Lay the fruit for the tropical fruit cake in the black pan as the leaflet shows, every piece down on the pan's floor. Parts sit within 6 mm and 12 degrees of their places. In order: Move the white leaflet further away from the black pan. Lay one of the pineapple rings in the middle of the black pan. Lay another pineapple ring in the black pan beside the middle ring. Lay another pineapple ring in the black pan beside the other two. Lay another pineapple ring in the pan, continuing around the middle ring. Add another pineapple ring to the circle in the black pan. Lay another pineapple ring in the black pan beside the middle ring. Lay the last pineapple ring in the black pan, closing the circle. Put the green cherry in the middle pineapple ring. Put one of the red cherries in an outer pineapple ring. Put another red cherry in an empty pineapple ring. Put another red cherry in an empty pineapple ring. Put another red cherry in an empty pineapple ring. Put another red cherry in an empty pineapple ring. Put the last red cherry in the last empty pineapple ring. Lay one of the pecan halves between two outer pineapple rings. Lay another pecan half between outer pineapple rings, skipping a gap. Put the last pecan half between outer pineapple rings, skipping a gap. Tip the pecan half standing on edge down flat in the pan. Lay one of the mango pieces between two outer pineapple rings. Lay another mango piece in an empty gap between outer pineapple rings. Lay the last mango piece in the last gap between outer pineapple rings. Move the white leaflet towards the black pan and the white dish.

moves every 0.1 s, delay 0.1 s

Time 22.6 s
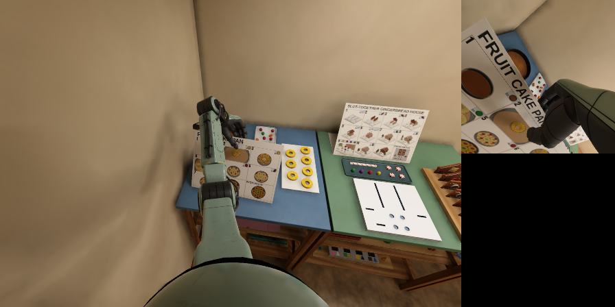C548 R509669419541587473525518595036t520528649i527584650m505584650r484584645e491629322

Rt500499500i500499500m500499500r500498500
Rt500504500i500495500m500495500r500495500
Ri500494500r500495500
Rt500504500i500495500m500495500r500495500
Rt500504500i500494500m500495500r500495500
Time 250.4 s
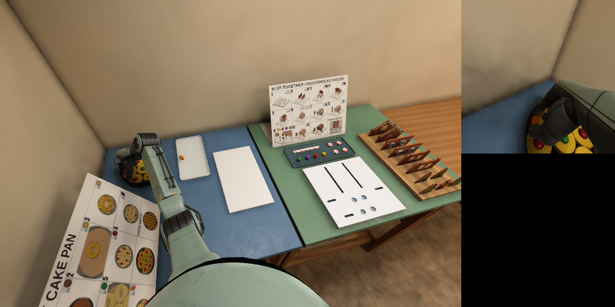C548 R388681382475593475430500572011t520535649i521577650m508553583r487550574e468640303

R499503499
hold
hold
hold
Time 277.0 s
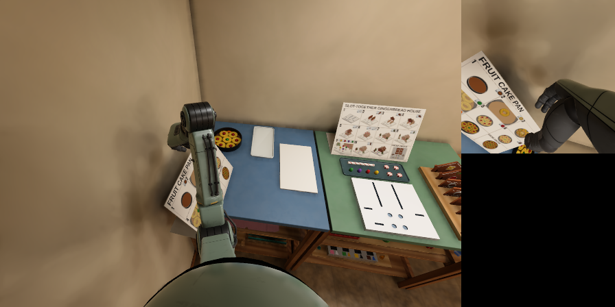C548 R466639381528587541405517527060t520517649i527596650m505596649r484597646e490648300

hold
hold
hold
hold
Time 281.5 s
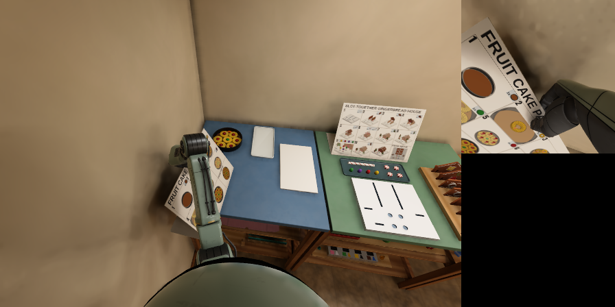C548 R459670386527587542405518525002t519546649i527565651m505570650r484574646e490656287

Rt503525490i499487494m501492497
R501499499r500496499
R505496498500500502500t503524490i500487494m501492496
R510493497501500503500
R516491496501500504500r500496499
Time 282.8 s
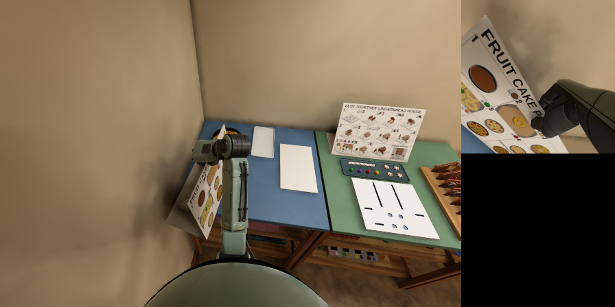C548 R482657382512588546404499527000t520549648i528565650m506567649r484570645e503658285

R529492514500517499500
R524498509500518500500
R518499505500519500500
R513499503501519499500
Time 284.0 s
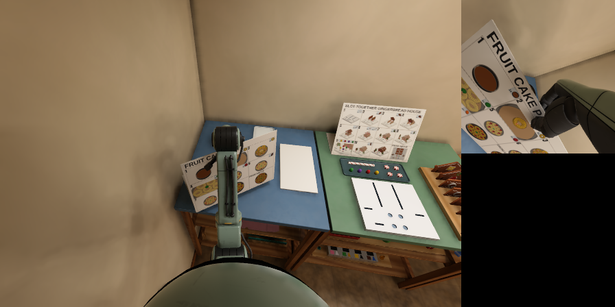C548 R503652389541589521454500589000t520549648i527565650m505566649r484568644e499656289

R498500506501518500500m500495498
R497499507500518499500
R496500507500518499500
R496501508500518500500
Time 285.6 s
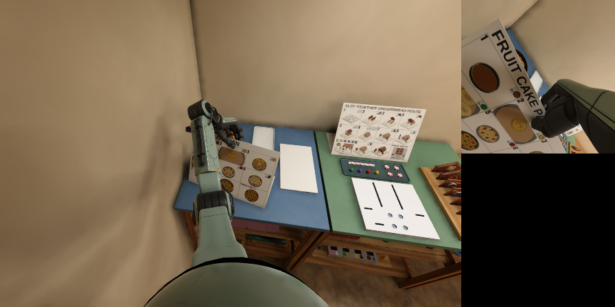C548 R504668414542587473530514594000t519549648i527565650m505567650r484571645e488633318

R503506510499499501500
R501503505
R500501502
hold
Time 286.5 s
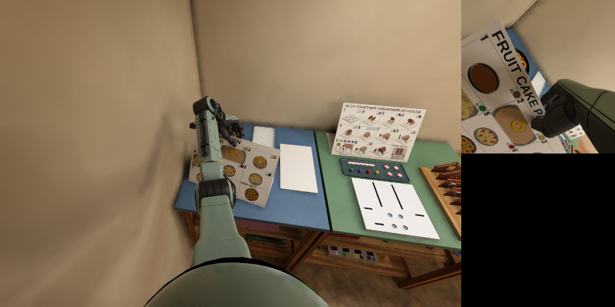C548 R506670419540587471529517594000t519548648i527565650m505568650r484571645e490627323

Ri500501500m500501500r500501500
Rt500500499i500501500m500501500r500501500
Rt501498500i500503500m500503500r500503500
Rt501493500i500507500m500506500r500507500
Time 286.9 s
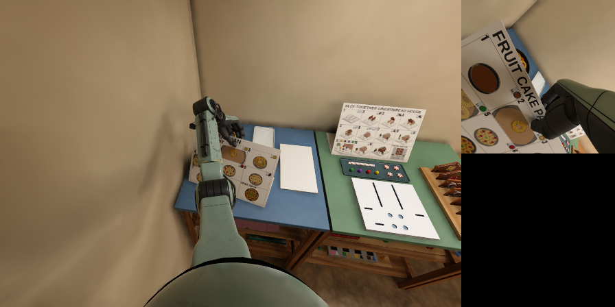C548 R506670419540587472529517594003t518546648i527567650m505569650r484573645e490628323

Rt501488500i500510500m500509500r500510500
Rt501487500i500511500m500510500r500511500
Rt500488500i500511500m500511500r500511500
Rt500491500i500510500m500509500r500509500
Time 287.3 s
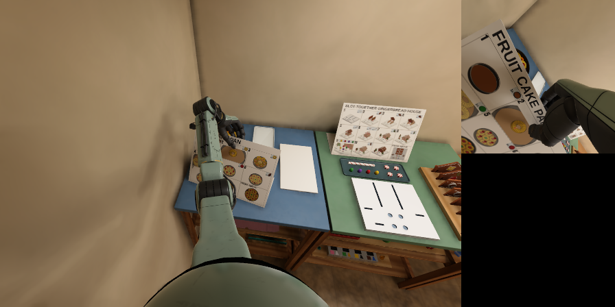C548 R506670419540587472529517594027t520533648i527578650m505580650r484585645e489628322

hold
Rm500502500r500501500
Rr500499500
Rr500497500
R500499500
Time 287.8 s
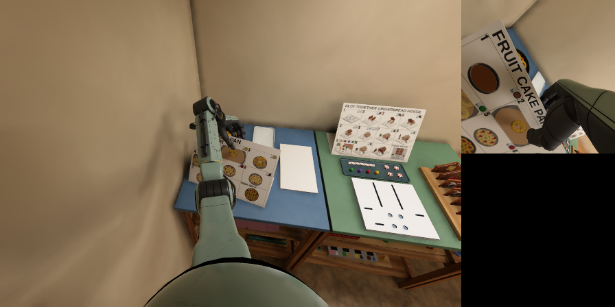C548 R506670419540587472529517594041t519526648i527586650m505587650r484591645e489628322

R499494500r500497500
R499487500
R498479501
R497474502
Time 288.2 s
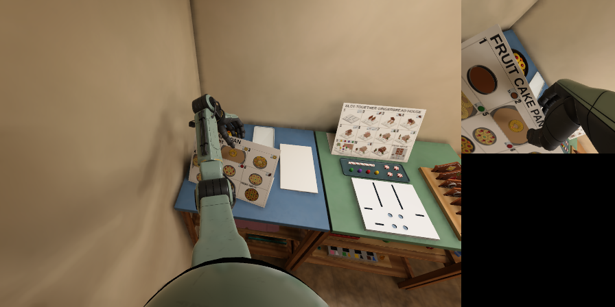C548 R505668419540587472529517594042t519526648i527586650m505587650r484588645e489627323

R497470502
R498470502
R498473502
R498480501
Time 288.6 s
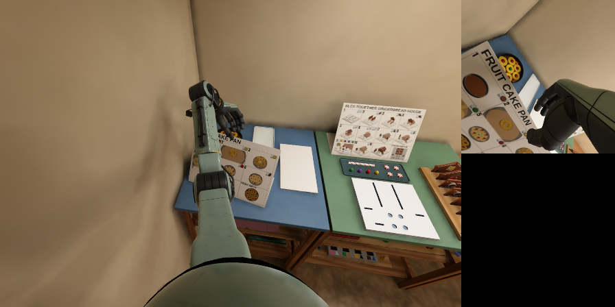C548 R504654420540587472529517594042t519526648i527586650m505587650r484587645e488623326

R499489501
hold
hold
hold
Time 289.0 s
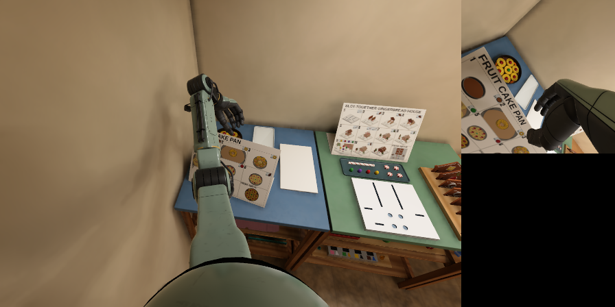C548 R504649421540587472529517594042t519526648i527586650m505587650r484587645e488620327

hold
hold
hold
hold
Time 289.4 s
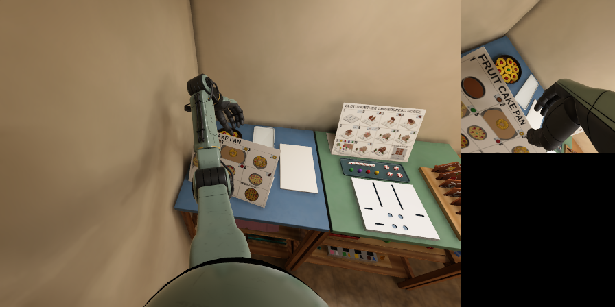C548 R504650421540587472529517594042t519526648i527586650m505587650r484587645e488620327

hold
hold
hold
hold
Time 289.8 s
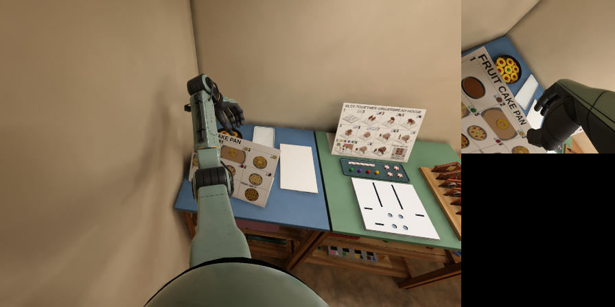C548 R504650421540587472529517594042t519526648i527586650m505587650r484587645e488620327

done
